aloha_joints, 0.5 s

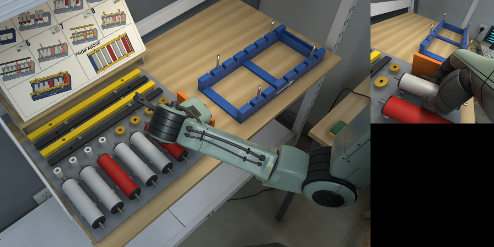R joints -64 4 98 -42 -101 116, 407 323 55, 27 20 -94, 59 -81 0, 16, tips 20 32 148, 20 82 150, 8 52 83, -13 48 74. Torso joints 819. Base. Camera -195 378 855, 60 -7 -80, -12 -99 -1
[-1.120, 0.063, 1.718, -0.736, -1.771, 2.024, 0.14, 0.020, 0.032, 0.148, 0.020, 0.082, 0.150, 0.008, 0.052, 0.083, -0.013, 0.048, 0.074, 0.819, 0.000, 0.000, 0.000]

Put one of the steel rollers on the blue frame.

[-0.997, 0.051, 1.966, -0.761, -1.868, 1.777, 0.01, 0.021, 0.049, 0.143, 0.023, 0.064, 0.145, 0.008, 0.052, 0.077, -0.013, 0.050, 0.069, 0.819, 0.000, 0.000, 0.000]
